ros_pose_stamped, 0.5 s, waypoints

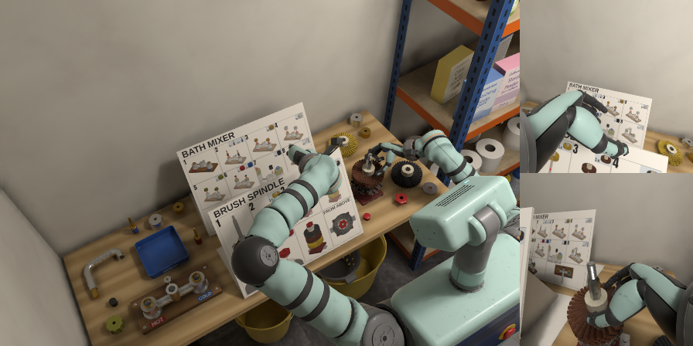R 531 -151 132, 4 74 -68, 100 -6 -1, 35, tips 13 7 105, 13 72 106, 5 37 62. L 533 83 349, 42 -60 -68, -82 -57 0, 41, tips 12 -3 105, 13 -76 106, 5 -36 63. Base. Camera -192 533 1347, 57 -24 -78, -49 -87 -9
right_pose: {position: {x: 0.5312, y: -0.1509, z: 0.1317}, orientation: {x: -0.667, y: -0.627, z: -0.291, w: 0.278}}
right_gripper: {position: 0.0346}
right_thumb: {thumb_x: 0.0130, thumb_y: 0.0069, thumb_z: 0.1045}
right_index: {index_x: 0.0126, index_y: 0.0717, index_z: 0.1055}
right_middle: {middle_x: 0.0053, middle_y: 0.0365, middle_z: 0.0622}
left_pose: {position: {x: 0.5334, y: 0.0828, z: 0.3493}, orientation: {x: 0.811, y: -0.424, z: 0.357, w: 0.186}}
left_gripper: {position: 0.0406}
left_thumb: {thumb_x: 0.0125, thumb_y: -0.0029, thumb_z: 0.1048}
left_index: {index_x: 0.0127, index_y: -0.0759, index_z: 0.1057}
left_middle: {middle_x: 0.0052, middle_y: -0.0364, middle_z: 0.0627}
base: {forward: 0.0000, left: 0.0000, turn_left: 0.000}

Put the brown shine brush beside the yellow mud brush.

right_pose: {position: {x: 0.5313, y: -0.1430, z: 0.1268}, orientation: {x: -0.666, y: -0.628, z: -0.291, w: 0.277}}
right_gripper: {position: 0.0307}
right_thumb: {thumb_x: 0.0130, thumb_y: 0.0109, thumb_z: 0.1045}
right_index: {index_x: 0.0126, index_y: 0.0687, index_z: 0.1055}
right_middle: {middle_x: 0.0053, middle_y: 0.0365, middle_z: 0.0618}
left_pose: {position: {x: 0.5332, y: 0.0824, z: 0.3493}, orientation: {x: 0.811, y: -0.425, z: 0.357, w: 0.186}}
left_gripper: {position: 0.0414}
left_thumb: {thumb_x: 0.0126, thumb_y: -0.0020, thumb_z: 0.1047}
left_index: {index_x: 0.0127, index_y: -0.0761, index_z: 0.1057}
left_middle: {middle_x: 0.0055, middle_y: -0.0364, middle_z: 0.0631}
base: {forward: 0.0000, left: -0.0001, turn_left: 0.000}
